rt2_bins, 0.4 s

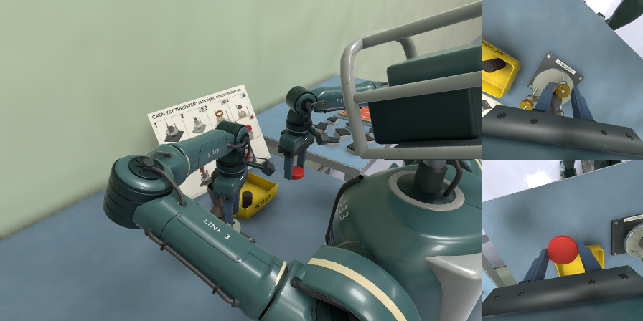R 385 -240 156, 0 0 -100, 0 100 0, 54. L 416 -4 135, 1 0 -100, -37 93 0, 33. Base. Camera -29 497 672, 55 -67 -50, -77 -64 0

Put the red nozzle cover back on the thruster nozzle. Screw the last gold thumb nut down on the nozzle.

0 128 128 128 128 128 128 150 128 128 128 129 128 130 215 128 128 128
